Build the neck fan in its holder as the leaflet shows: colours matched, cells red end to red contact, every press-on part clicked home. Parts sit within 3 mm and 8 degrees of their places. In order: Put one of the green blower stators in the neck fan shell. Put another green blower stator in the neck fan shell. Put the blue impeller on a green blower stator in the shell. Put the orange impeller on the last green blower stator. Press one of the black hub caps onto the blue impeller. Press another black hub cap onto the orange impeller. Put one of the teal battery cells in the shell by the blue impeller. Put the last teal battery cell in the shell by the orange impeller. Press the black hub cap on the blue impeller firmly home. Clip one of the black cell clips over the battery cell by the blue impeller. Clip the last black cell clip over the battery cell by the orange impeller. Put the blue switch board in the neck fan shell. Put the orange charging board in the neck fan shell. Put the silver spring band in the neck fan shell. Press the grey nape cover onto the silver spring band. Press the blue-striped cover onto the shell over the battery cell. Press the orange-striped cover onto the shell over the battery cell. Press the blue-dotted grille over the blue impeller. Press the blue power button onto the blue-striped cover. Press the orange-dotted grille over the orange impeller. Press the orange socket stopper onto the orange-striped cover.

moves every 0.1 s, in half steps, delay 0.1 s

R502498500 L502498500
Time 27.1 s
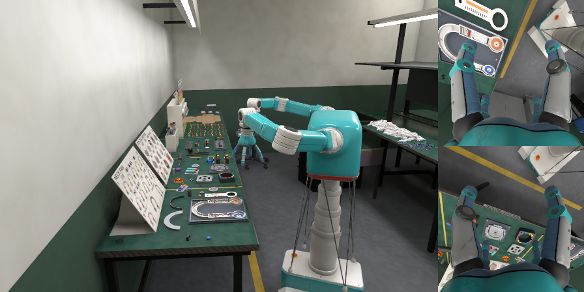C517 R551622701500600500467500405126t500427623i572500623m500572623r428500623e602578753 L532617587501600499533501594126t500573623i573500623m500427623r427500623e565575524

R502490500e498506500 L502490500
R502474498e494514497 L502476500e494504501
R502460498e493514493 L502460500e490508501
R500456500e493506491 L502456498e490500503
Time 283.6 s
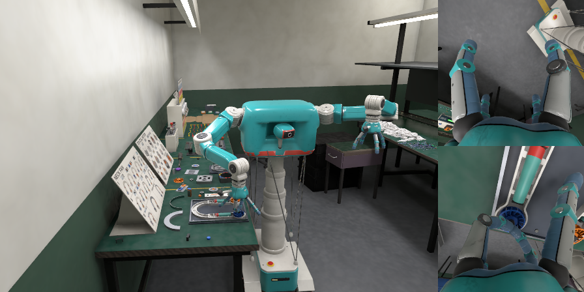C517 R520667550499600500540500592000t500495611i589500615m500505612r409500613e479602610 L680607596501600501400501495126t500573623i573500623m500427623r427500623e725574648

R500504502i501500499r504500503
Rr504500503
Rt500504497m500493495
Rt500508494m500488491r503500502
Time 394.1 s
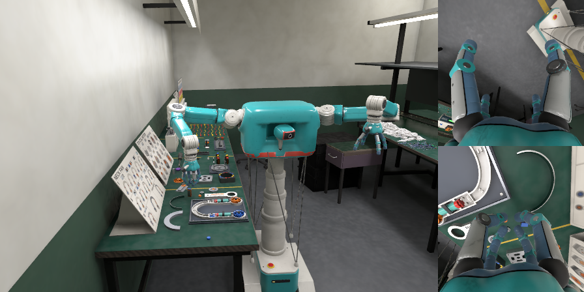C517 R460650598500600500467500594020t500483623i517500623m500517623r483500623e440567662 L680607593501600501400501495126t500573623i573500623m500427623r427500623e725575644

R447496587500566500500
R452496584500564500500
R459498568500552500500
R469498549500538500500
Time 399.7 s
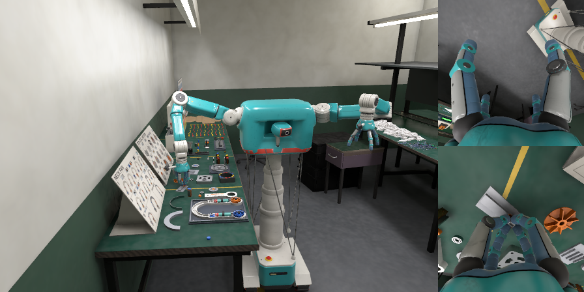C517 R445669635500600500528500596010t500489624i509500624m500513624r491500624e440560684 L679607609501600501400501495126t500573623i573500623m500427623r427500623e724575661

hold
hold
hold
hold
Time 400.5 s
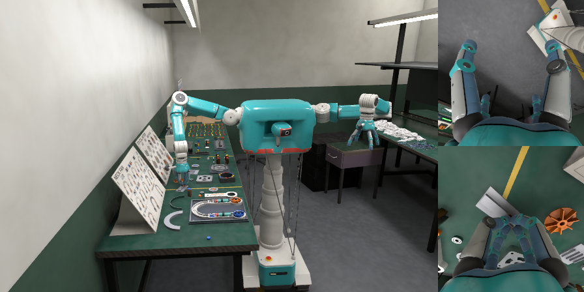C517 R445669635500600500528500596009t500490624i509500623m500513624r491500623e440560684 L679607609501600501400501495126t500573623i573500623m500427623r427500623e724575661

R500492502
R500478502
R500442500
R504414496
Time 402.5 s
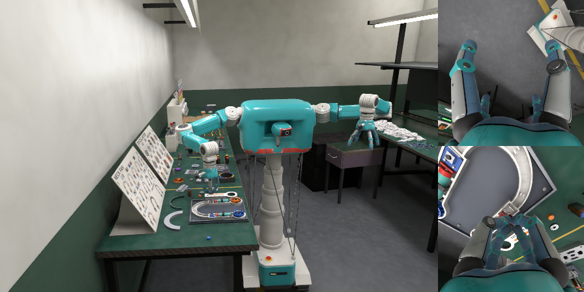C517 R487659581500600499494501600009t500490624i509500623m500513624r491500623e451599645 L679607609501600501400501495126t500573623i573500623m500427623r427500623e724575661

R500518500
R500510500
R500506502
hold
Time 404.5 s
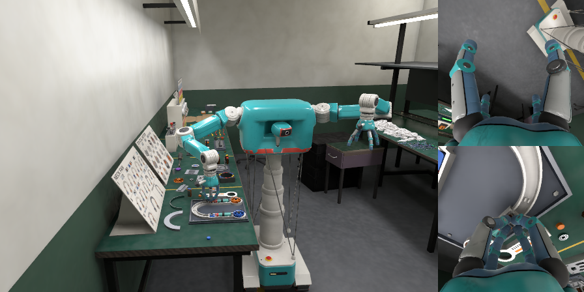C517 R487666581500600500494500600009t500490624i509500623m500513623r491500623e452603645 L679607609501600501400501495126t500573623i573500623m500427623r427500623e724575661

R500502502
hold
hold
R502500502
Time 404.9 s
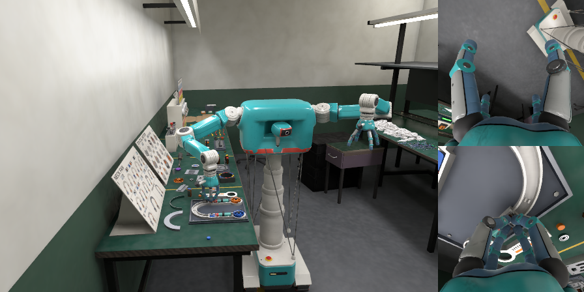C517 R487666581500600500494500600009t500490624i509500623m500513623r491500623e452603645 L679607609501600501400501495126t500573623i573500623m500427623r427500623e724575661

R502498502
hold
R500498504
hold
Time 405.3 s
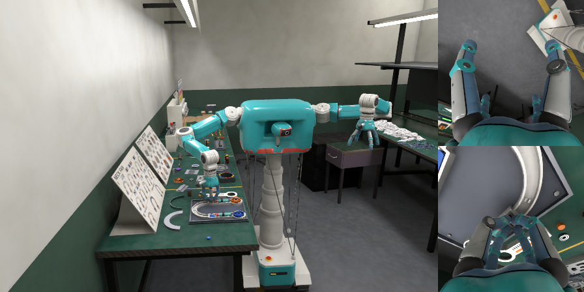C517 R488666581500600500494500600009t500490624i509500623m500513623r491500623e452603645 L679607609501600501400501495126t500573623i573500623m500427623r427500623e724575661

R498498502
hold
R498498500
R498498498t500505498i493501497m500493497r505501498
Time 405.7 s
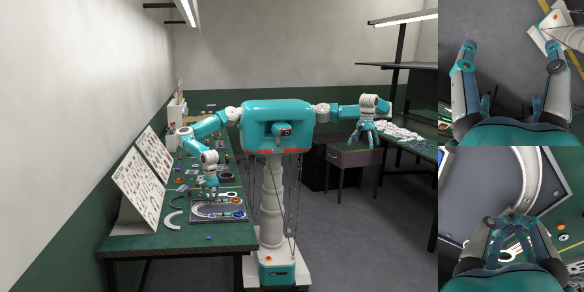C517 R487666581500600500494500600009t500490624i509500623m500513623r491500623e452603645 L679607609501600501400501495126t500573623i573500623m500427623r427500623e724575661

R500498498
R502500500
hold
R502498502
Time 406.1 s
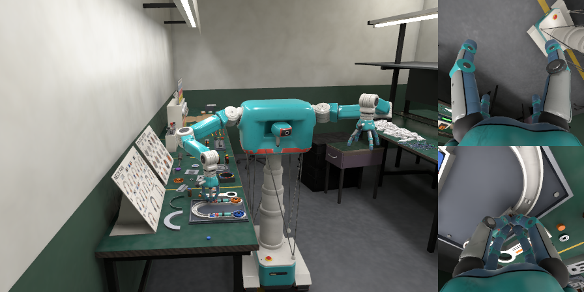C517 R487667581500600500494500600009t500490624i509500623m500513624r491500623e453603645 L679607609501600501400501495126t500573623i573500623m500427623r427500623e724575661

hold
hold
R500498502
hold
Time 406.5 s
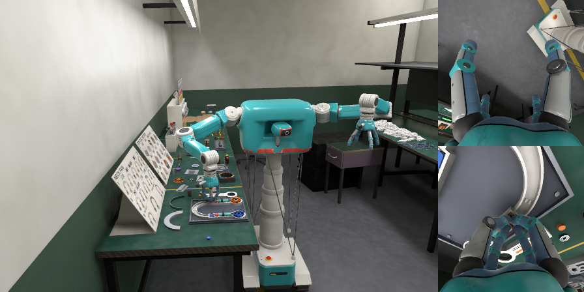C517 R487667581500600500494500600009t500490624i509500623m500513624r491500623e453603645 L679607609501600501400501495126t500573623i573500623m500427623r427500623e724575661

hold
R500498502
hold
hold
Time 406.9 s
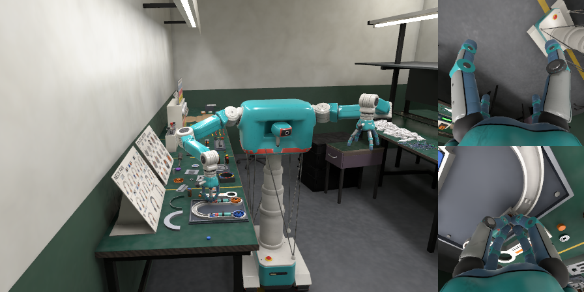C517 R487667581500600500494500600009t500490624i509500623m500513624r491500623e453603645 L679607609501600501400501495126t500573623i573500623m500427623r427500623e724575661

Rt500504498i496501497m500495498r504501498
Rt500501499i499500499m500499499r501500499
Rt500499500i501500500m500501500r499500500
Rt500498500i502500500m500502500r498500500
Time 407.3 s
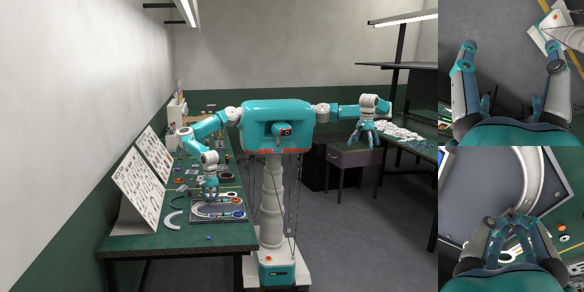C517 R487667581500600500494500600011t500489624i510500623m500514624r490500623e453603645 L679607609501600501400501495126t500573623i573500623m500427623r427500623e724575661

Rt500496500i503500500m500503500r496500500
Rt500495500i505500500m500504500r495500500
Ri505500500
Rt500498499m500500499r496500500
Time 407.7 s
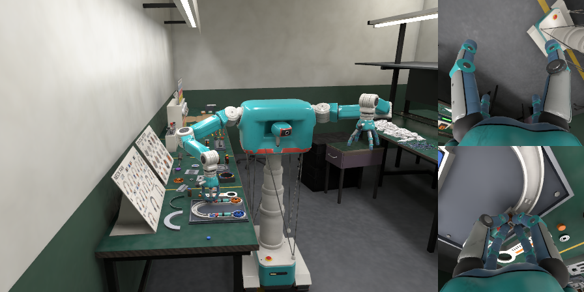C517 R487667581500600500494500600019t500485624i513500623m500517624r487500623e453603645 L679607609501600501400501495126t500573623i573500623m500427623r427500623e724575661

Rr496500500
Rr495500501
Rm500499500
R500494502r495500502
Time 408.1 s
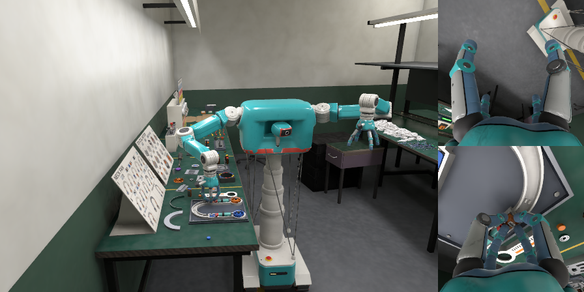C517 R487667581500600500494500600018t500484623i516500623m500516623r486500622e453603645 L679607609501600501400501495126t500573623i573500623m500427623r427500623e724575661

R500490502
R500482502
R500476502
R500468500r501500500
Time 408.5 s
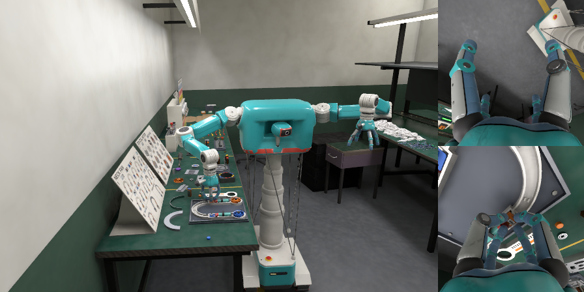C517 R487664581500600500494500600018t500484623i516500623m500516623r482500624e452602645 L679607609501600501400501495126t500573623i573500623m500427623r427500623e724575661

R500466500r502500500
R500470502
R500478502
R500484502
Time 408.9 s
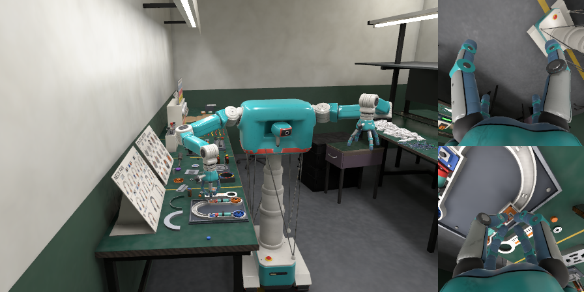C517 R487658581500600500494500600018t500484623i516500623m500516623r484500624e451599645 L679607609501600501400501495126t500573623i573500623m500427623r427500623e724575661

R500490502
hold
R500496500
hold
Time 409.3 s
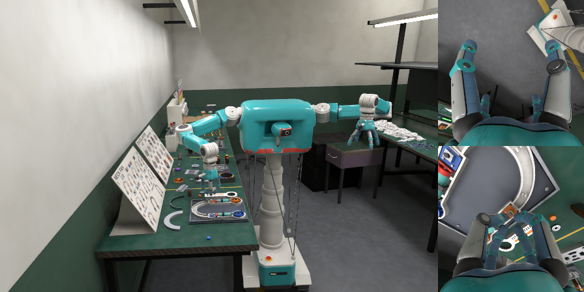C517 R487657581500600500494500600018t500484623i516500623m500516623r484500624e451599645 L679607609501600501400501495126t500573623i573500623m500427623r427500623e724575661

R500496502
hold
hold
R500494502t500499500i501500500m500501500r499500500
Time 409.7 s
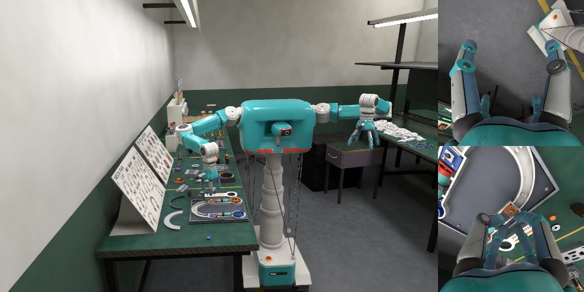C517 R487657581500600500494500600018t500484623i516500623m500516623r484500624e451599645 L679607609501600501400501495126t500573623i573500623m500427623r427500623e724575661

R498476502t500497500i503500500m500503500r498500500
R492460501500496500500
R465464505500484500500
R435480508502472500500
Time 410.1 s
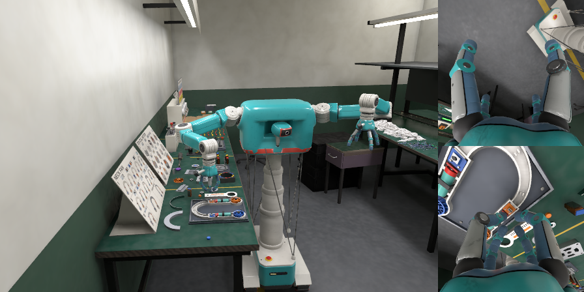C517 R484651581500600500489500599023t500481623i518500623m500518623r482500624e450595646 L679607609501600501400501495126t500573623i573500623m500427623r427500623e724575661

R417490508500466500500
R413496508500464500500
R413496508500464500500
R413496508500464500500
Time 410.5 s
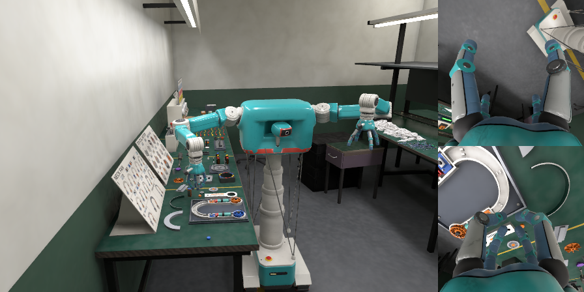C517 R466650583500600501464499593024t500481623i518500623m500518623r482500624e445591653 L679607609501600501400501495126t500573623i573500623m500427623r427500623e724575661

R413496506498464500500
R411498508500464500500
R411496508500464502500
R417500506498464500500
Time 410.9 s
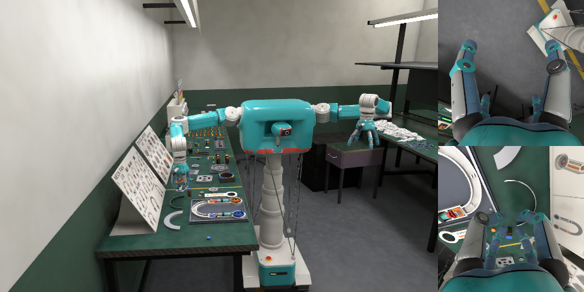C517 R447650585500600501441499580024t500481623i518500623m500518623r482500624e443589657 L679607609501600501400501495126t500573623i573500623m500427623r427500623e724575661

R431518505498470500500
R451536505500480502500
R474542502500488502500
R492536501500496500500
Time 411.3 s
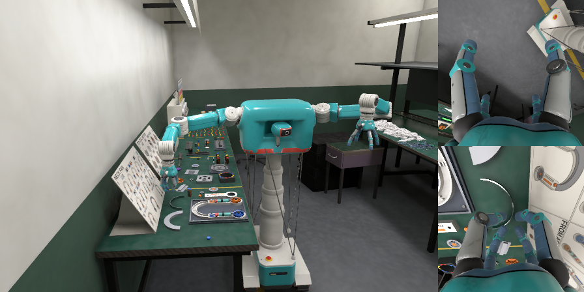C517 R435658586500600500428500569024t500481623i518500623m500518623r482500624e443591657 L679607609501600501400501495126t500573623i573500623m500427623r427500623e724575661

R500526502
R500514502
R500506500
R502502500
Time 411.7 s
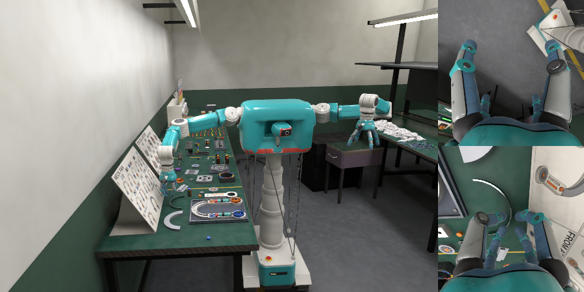C517 R435661586500600501428500570024t500481623i518500623m500518623r482500624e444593657 L679607609501600501400501495126t500573623i573500623m500427623r427500623e724575661

R500500502
hold
hold
hold
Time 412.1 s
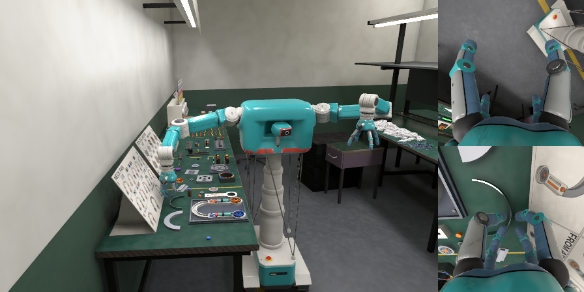C517 R435662586500600501428500570024t500481623i518500623m500518623r482500624e444593657 L679607609501600501400501495126t500573623i573500623m500427623r427500623e724575661

hold
hold
R502498500
hold
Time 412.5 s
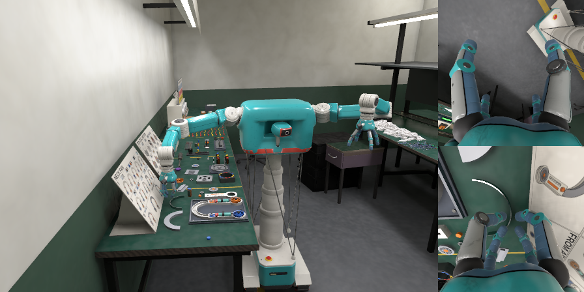C517 R435662586500600501428500570024t500481623i518500623m500518623r482500624e444593657 L679607609501600501400501495126t500573623i573500623m500427623r427500623e724575661

hold
hold
R500504502
R500514504
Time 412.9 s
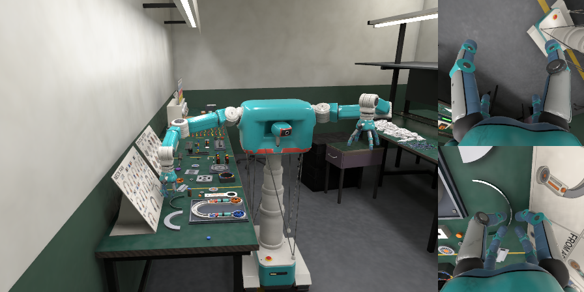C517 R436662586500600500428500570024t500481623i518500623m500518623r482500624e444594657 L679607609501600501400501495126t500573623i573500623m500427623r427500623e724575661

R499526506498498500500
R499530506
R502528504
R500526502 L500498500
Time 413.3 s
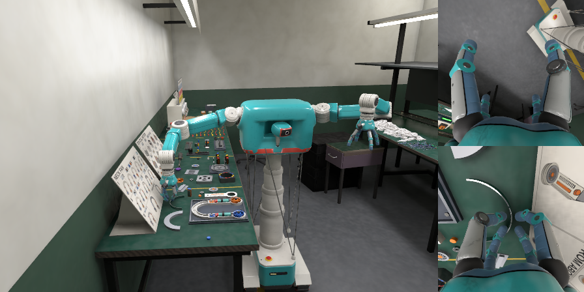C517 R436669587500600500428500569024t500481623i518500623m500518623r482500624e444596657 L679607609501600501400501495126t500573623i573500623m500427623r427500623e724575661

R500520500
R500512500
hold
R500498502
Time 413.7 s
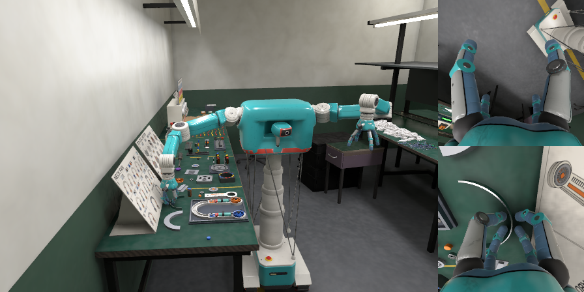C517 R436672586500600500428500569024t500481623i518500623m500518623r482500624e445598656 L679607609501600501400501495126t500573623i573500623m500427623r427500623e724575661

hold
hold
Rt500505500i495500500m500495500r506500500
hold
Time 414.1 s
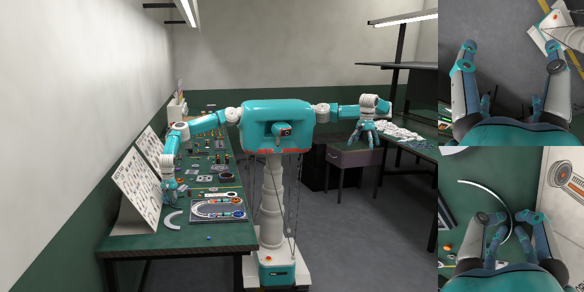C517 R436672587500600500428500569022t500482623i518500623m500518623r483500624e445598656 L679607609501600501400501495126t500573623i573500623m500427623r427500623e724575661

Rt500505500i495500500m500495500r506500499
Rt500505500i494500500m500495500r507500499
Rt500505500i494500500m500495500r506500500
Rt500505500i494500500m500495500r505500500
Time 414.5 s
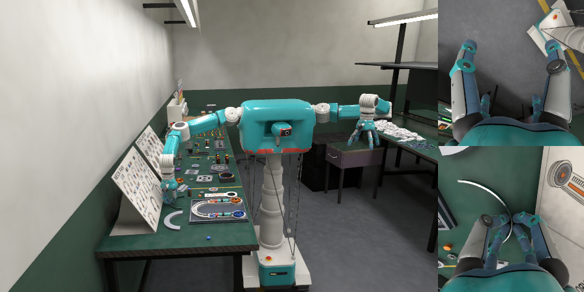C517 R436672587500600500428500569010t500489623i511500624m500512623r490500623e445598656 L679607609501600501400501495126t500573623i573500623m500427623r427500623e724575661

Rt500505500i494500500m500494500r506500500
Rt500505500i499500499m500499499r501500499
Rt500505497i491500495m500492496r508500495
Rt500512491i479500486m500481487r520500486
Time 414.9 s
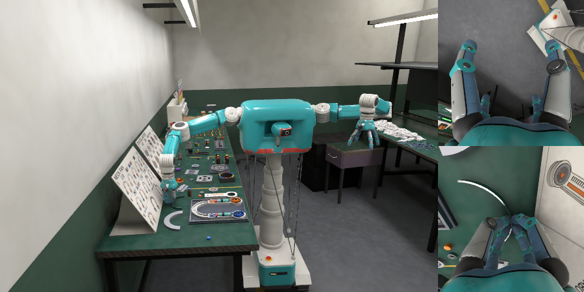C517 R436672587500600500428500569004t500492624i509500624m500510624r492500624e445598656 L679607609501600501400501495126t500573623i573500623m500427623r427500623e724575661

Rt500519485i470500477m500471478r529500477
Rt500520485i470500476m500471477r530500476
hold
Rt500518487
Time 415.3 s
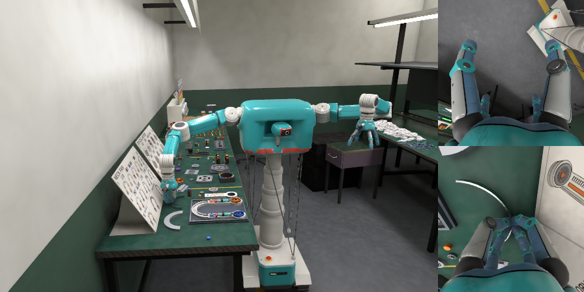C517 R436672587500600500428500569000t500494621i507500623m500507622r494500622e445598656 L679607609501600501400501495126t500573623i573500623m500427623r427500623e724575661

hold
hold
R500490502
R500478502
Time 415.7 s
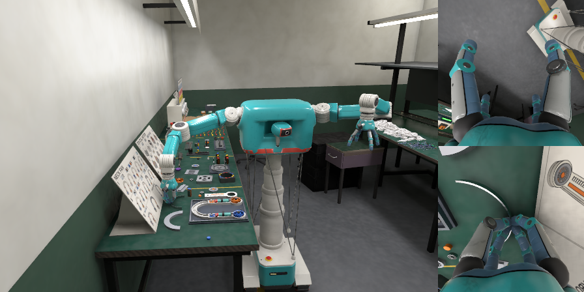C517 R436671587500600500428500569000t500494621i507500623m500507622r494500622e444598657 L679607609501600501400501495126t500573623i573500623m500427623r427500623e724575661

R500444502
R504414500
R517406492
R536420479
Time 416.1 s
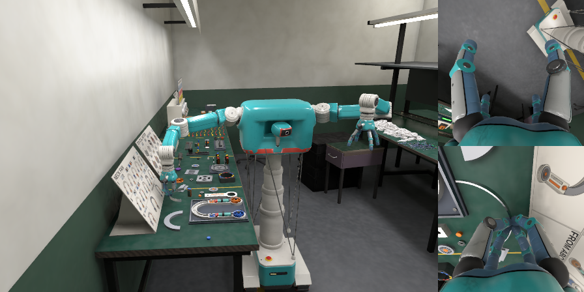C517 R437657586500600499428500569000t500494621i507500623m500507622r494500622e443591658 L679607609501600501400501495126t500573623i573500623m500427623r427500623e724575661

R558450461502498500500
R575480449
R584494442
R582498444
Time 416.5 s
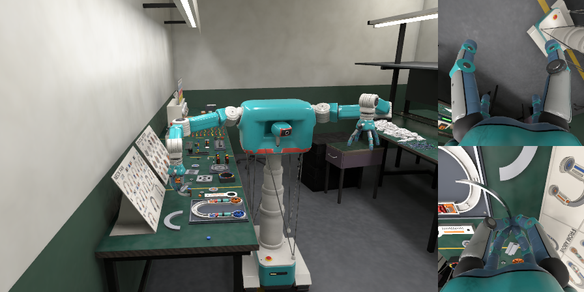C517 R452650575500600500427500568000t500494621i507500623m500507622r494500622e448592648 L679607609501600501400501495126t500573623i573500623m500427623r427500623e724575661

R582502444
R577510447498500500500t500517488r529500476
R554526463
R524542484
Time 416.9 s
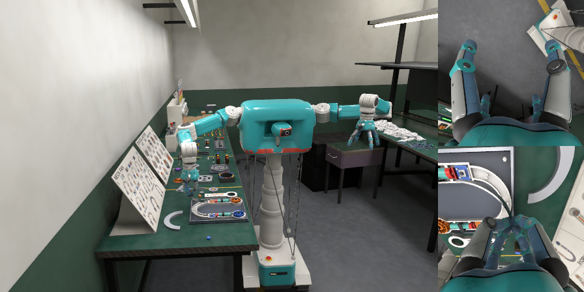C517 R467653564500600500427500568000t500494621i507500623m500507622r494500622e457596637 L679607609501600501400501495126t500573623i573500623m500427623r427500623e724575661

R506542497
R502532500
R500520500
R500510502
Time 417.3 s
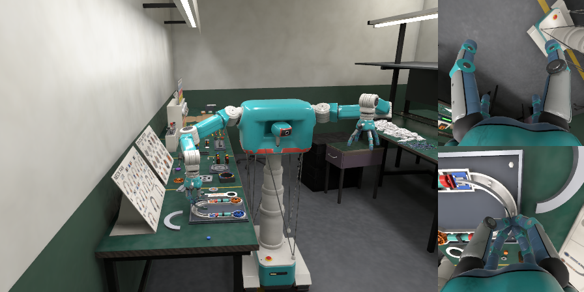C517 R468661563500600500427500568000t500494621i507500623m500507622r494500622e459600636 L679607609501600501400501495126t500573623i573500623m500427623r427500623e724575661

R498504502
R500500502
R500498502
hold
